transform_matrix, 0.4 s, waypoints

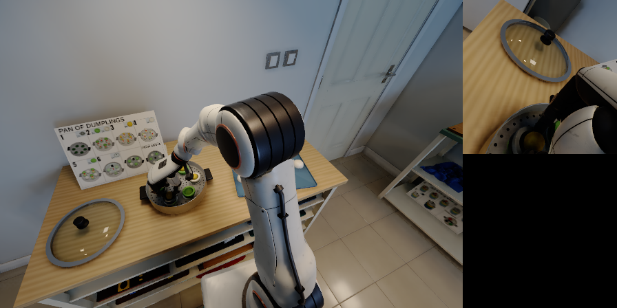R 519 262 82, 0 0 -100, 14 99 0, 12, tips 21 44 176, 22 90 178, 9 64 89, -14 61 80, -31 59 72. Base. Camera 20 134 748, 69 -21 -70, -29 -96 0
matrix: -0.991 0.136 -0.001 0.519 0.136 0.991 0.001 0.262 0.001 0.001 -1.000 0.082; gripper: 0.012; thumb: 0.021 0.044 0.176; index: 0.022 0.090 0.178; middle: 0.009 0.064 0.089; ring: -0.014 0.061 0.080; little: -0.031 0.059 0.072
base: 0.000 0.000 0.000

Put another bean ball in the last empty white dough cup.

matrix: -0.991 0.136 0.001 0.519 0.136 0.991 0.003 0.262 -0.001 0.003 -1.000 0.082; thumb: 0.021 0.043 0.176; index: 0.022 0.091 0.178; ring: -0.015 0.062 0.079; little: -0.030 0.059 0.073
